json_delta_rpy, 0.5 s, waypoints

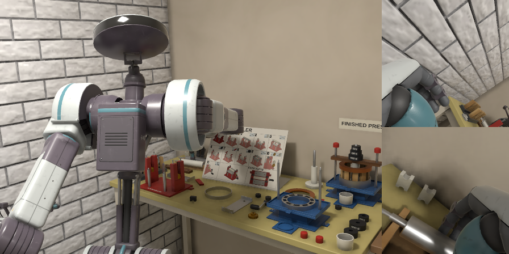R 958 -41 38, 1 0 -100, 93 -36 1, 45, tips 21 25 153, 34 91 155, 9 91 154. L 166 426 83, 67 -74 -4, -74 -67 -3, 60, tips 21 -18 153, 30 -98 155, 6 -98 154. Base. Camera -1129 -432 675, 96 19 -20, 19 -98 -5

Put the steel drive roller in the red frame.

{"right": {"position": {"x": -0.4, "y": 0.0, "z": -0.1}, "grip": 0.29, "thumb": {"thumb_x": 0.5, "thumb_y": 5.5, "thumb_z": -0.1}, "index": {"index_x": 0.0, "index_y": -5.0, "index_z": 0.0}, "middle": {"middle_x": 0.0, "middle_y": -5.0, "middle_z": 0.0}}, "left": {"position": {"x": -0.1, "y": 0.1, "z": -0.2}, "thumb": {"thumb_x": 0.1, "thumb_y": -0.3, "thumb_z": 0.0}, "index": {"index_x": 0.0, "index_y": -0.2, "index_z": 0.0}, "middle": {"middle_x": 0.0, "middle_y": 0.1, "middle_z": 0.0}}}
